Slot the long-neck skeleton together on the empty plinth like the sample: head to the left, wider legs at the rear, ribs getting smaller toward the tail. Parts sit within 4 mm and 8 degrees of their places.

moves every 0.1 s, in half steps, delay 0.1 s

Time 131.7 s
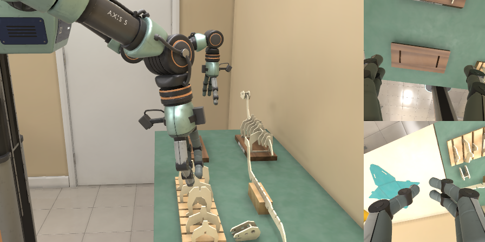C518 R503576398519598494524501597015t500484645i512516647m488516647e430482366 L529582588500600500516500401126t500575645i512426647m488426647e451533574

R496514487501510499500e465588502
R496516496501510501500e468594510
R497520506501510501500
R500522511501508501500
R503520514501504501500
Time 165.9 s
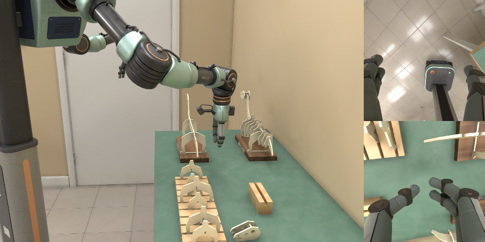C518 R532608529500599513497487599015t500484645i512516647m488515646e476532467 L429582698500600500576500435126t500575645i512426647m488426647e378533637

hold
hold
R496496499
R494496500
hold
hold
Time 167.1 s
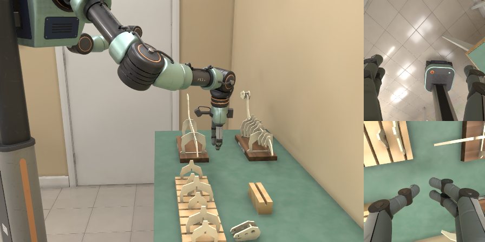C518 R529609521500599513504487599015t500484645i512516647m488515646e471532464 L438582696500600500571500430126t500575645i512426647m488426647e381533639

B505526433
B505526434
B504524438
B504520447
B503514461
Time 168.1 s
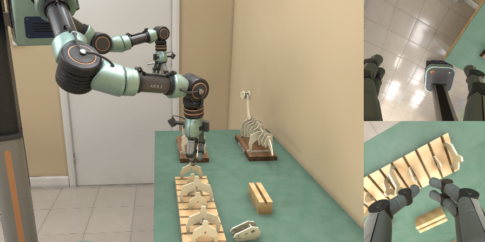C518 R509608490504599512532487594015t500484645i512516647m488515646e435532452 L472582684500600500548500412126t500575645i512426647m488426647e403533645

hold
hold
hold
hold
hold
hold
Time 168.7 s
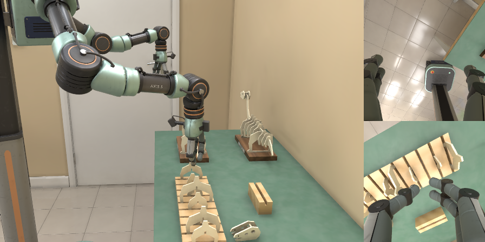C518 R509608490504599512532487594015t500484645i512516647m488515646e435532452 L472582684500600500548500412126t500575645i512426647m488426647e403533645

R498488476500482500500
R500482452500462500500
R501494436500450500500
R501516436500448500500
R501540456500464500500
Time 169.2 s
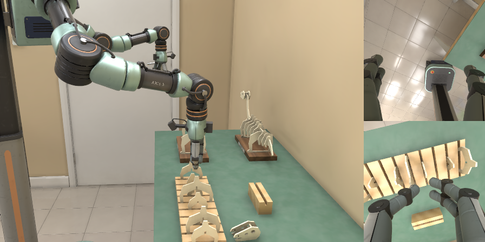C518 R510608480500599513505487599015t500484645i512516647m488515646e437526448 L472582684500600500548500412126t500575645i512426647m488426647e403533645

R498554482499484499500
R497550497
R497534503
R497516503
R496504499500500500500
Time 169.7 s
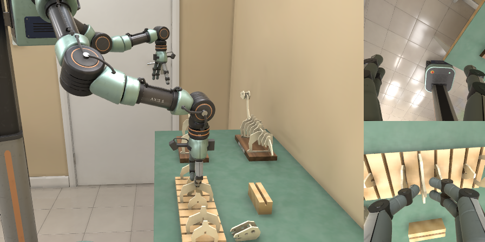C518 R510619476499599512493488599015t500484645i512516647m488515646e437534454 L472582684500600500548500412126t500575645i512426647m488426647e403533645

hold
R497496500
hold
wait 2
R497496500
hold
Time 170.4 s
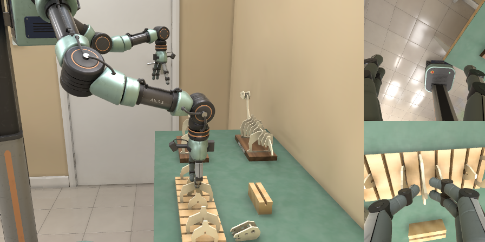C518 R510620476499599512493488599015t500484645i512516647m488515646e437535454 L472582684500600500548500412126t500575645i512426647m488426647e403533645

hold
R499496501
hold
Rt500504500i500495500m500496500
hold
Rt500504500i500495500m500496500
Rt500504500i500495500m500495500
Rt500504500i500495500
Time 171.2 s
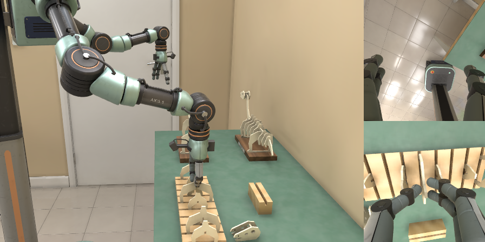C518 R510619476499599512493488599007t500487645i512511647m488512646e437535454 L472582684500600500548500412126t500575645i512426647m488426647e403533645

Rt500504500i500495500m500495500
Rt500499500i500499500m500495500
Rt500503499i500496499m500498499
R497490500t500511494i500491495m500493496
R497474500t500519490i500486493m500488494
R497456511t500520489i500484492m500486493
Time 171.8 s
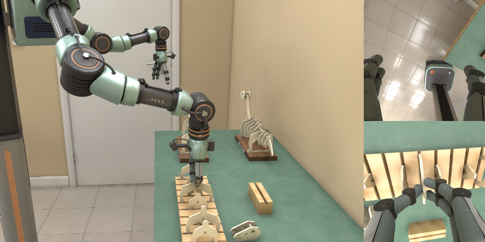C518 R510619476499599512493488599000t500490645i512507647m488507646e437534454 L472582684500600500548500412126t500575645i512426647m488426647e403533645

R496442527
R496438555
R497444586
R497454609
R497460617
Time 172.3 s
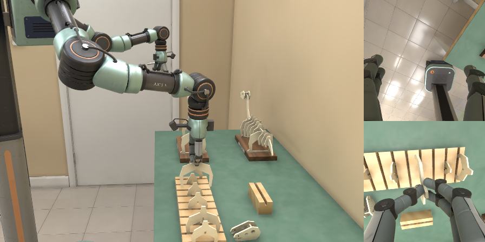C518 R510606487499599512493488599000t500492644i512506646m488507646e438530451 L472582684500600500548500412126t500575645i512426647m488426647e403533645

R498466619
R497468620
R497470620
R495472622
R497472620
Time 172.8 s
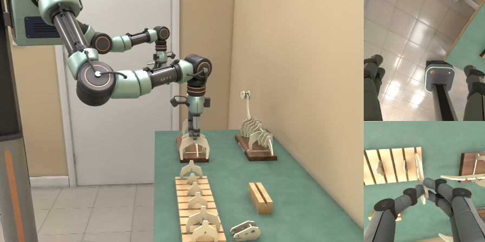C518 R510597519499599512493488599000t500492644i512506646m488507646e440547473 L472582684500600500548500412126t500575645i512426647m488426647e403533645

R497472623
R497474623
R495476622
R497478620
R497482617
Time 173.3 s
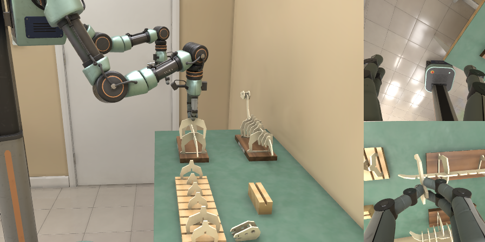C518 R509590551499599512493488599000t500492644i512506646m488507646e442555508 L472582684500600500548500412126t500575645i512426647m488426647e403533645

R497494617
R497514620
R497528620
R497532617
R498532605
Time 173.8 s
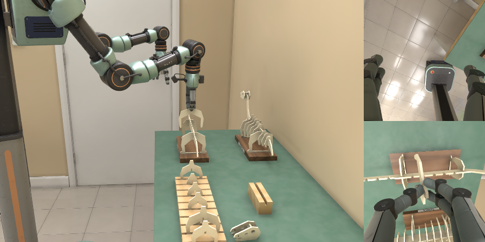C518 R508592584499599512493488599000t500492644i512506646m488507646e442549537 L472582685500600500548500412126t500575645i512426647m488426647e403533645

R498532588
R498532562
R497532528501500499500
R499524504
hold
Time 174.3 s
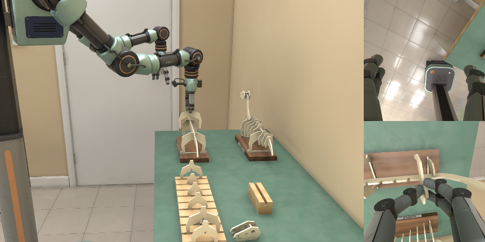C518 R508601604499599512493488599000t500492644i512506646m488507646e444541550 L472583685500600500548500412126t500575645i512426647m488426647e403533645

R499500496
R497498497
hold
hold
hold
R499498496
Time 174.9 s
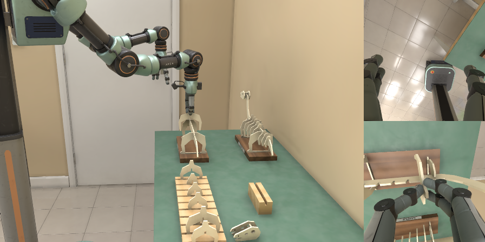C518 R508603604499599512493488599000t500492644i512506646m488507646e444541549 L472582685500600500548500412126t500575645i512426647m488426647e403533645

hold
hold
R497498497
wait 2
R497502497506500500500
R499504496511502500500t500518491m500485492
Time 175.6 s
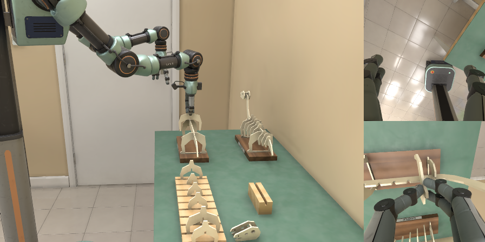C518 R508603604499599513493487599000t500492644i512506646m488507646e444541549 L472582685500600500548500412126t500575645i512426647m488426647e403533645

R499506496514504500500
R499506496514502500500
R497512497508500500500
R499516499
R499520499
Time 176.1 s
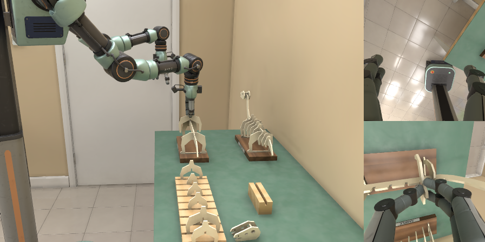C518 R508606604499597522494478597000t500492644i512506646m488507646e443544545 L472582684500600500548500412126t500575645i512426647m488426647e403533645

R499516499
R497510497
hold
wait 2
R499496499t500509496i500492497m500493497
Rt500499500i500499500m500499500
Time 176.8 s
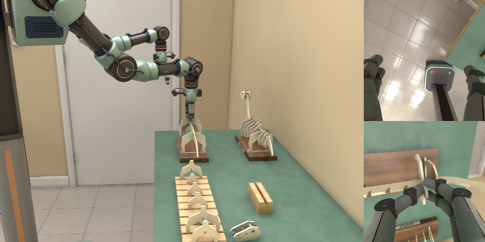C518 R508609604499597522494478597000t500492644i512507646m488507646e443544545 L472582685500600500548500412126t500575645i512426647m488426647e403533645

R499494499t500499500i500501500m500501500
R497490497t500497500i500503500m500502500
R497480497t500497499i500504499m500504499
R499470499500506500500t500495500i500507500m500506500
R499464499497536503500i500506500
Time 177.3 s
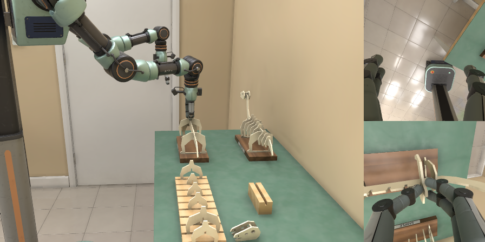C518 R508607604499598522494478597004t500488645i512510647m488509646e443544545 L472582685500600500548500412126t500575645i512426647m488426647e403533645

R500466500493570507500t500497501m500504501
R507474501489592511500
R514482503487604513500
R516492501486606511500t500499500m500501500
R516496501487608510500
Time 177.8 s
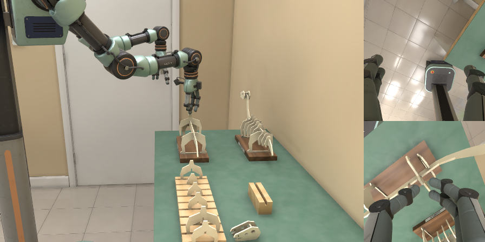C518 R510600604504599514555486583014t500484645i512515647m488515647e443542549 L472582685500600500548500412126t500575645i512426647m488426647e403533645

R511498500489608511500
R504498499489602511500
R500502497493572507500
R497508497497530503500
R496512496500506500500
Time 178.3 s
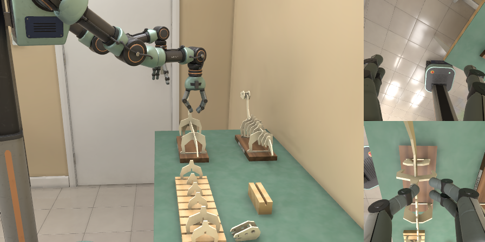C518 R513601605500600500599500510015t500483645i512515647m488515646e451531554 L472582685500600500548500412126t500575645i512426647m488426647e403533645

R497510497
R497508497
R497508497
Rt500500501
hold
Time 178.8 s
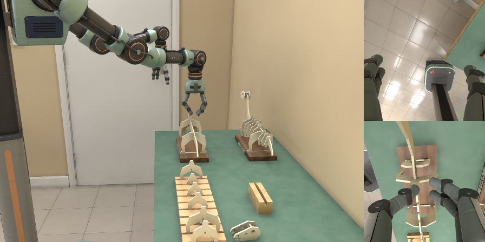C518 R513604605500600500600500507015t500484645i512515647m488515646e452530554 L472582685500600500548500412126t500575645i512426647m488426647e403533645

Rt500499501
hold
hold
R496488496t500498501
R496472493
R497466475500492500500t500499500
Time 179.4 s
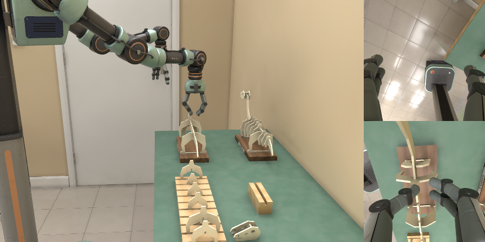C518 R513603604500600500600500507015t500483646i512515647m488515646e452531554 L472582685500600500548500412126t500575645i512426647m488426647e403533645

R497474443500484500500t500500499
R496488407500476497500
R496498381500470497500
R496506367500466497500
R497506371501466499500
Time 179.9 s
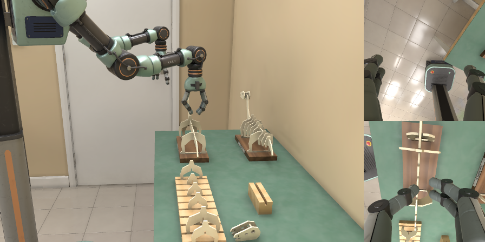C518 R513598587502600500597498524015t500483645i512515647m488515646e445545543 L472582685500600500548500412126t500575645i512426647m488426647e403533645

R497508368500464497500
R499506373500466497500
R497508371501466499500
R497508371501466499500
R497508368500464497500
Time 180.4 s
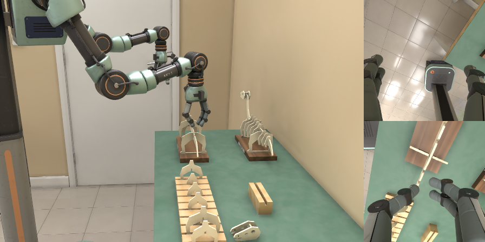C518 R513601553504600503585496553015t500483645i512515647m488515646e441556515 L472582685500600500548500412126t500575645i512426647m488426647e403533645

R497506371501466499500
R497506374501466499500
R497506371501466499500
R497506371501466499500
R497506368501466499500
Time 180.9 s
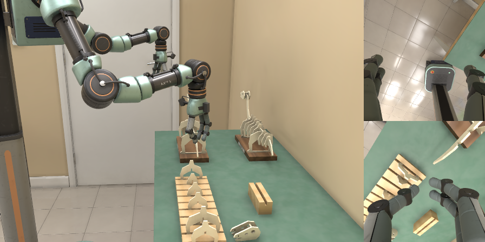C518 R513603518504600505563493577015t500483645i512515647m488515646e439551479 L472582684500600500548500412126t500575645i512426647m488426647e403533645

R496506373501466499500
R497506371503466500500
R497506374503466500500
R496506376503466497500
R496506376503466497500
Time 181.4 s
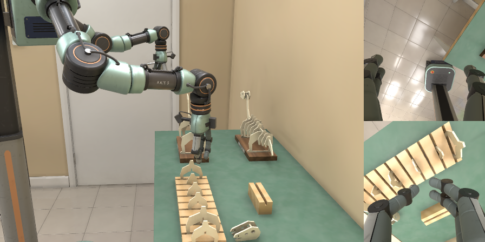C518 R514605483503600508535491593015t500483645i512515647m488515646e439530452 L472582684500600500548500412126t500575645i512426647m488426647e403533645

R496504370503464500500
R496504373503464500500
R496506378501466499500
R496514393501470499500
R496526418500476500500
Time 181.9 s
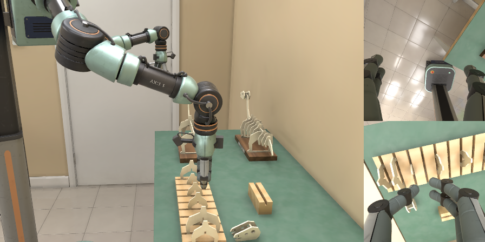C518 R514608449501599512504488599015t500483645i512515647m488515646e440518444 L472582684500600500548500412126t500575645i512426647m488426647e403533645

R495542453500486500500
R496554482
R496550499497498500500
R497534503497498500500
R497518503
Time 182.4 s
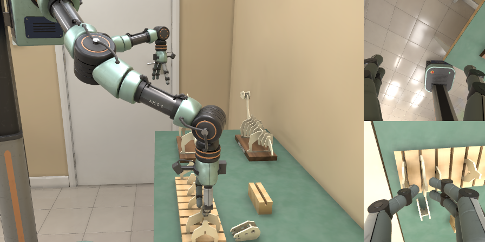C518 R514619437499599513493487599015t500483645i512515647m488515646e446527454 L472582684500600500548500412126t500575645i512426647m488426647e403533645

hold
hold
hold
hold
hold
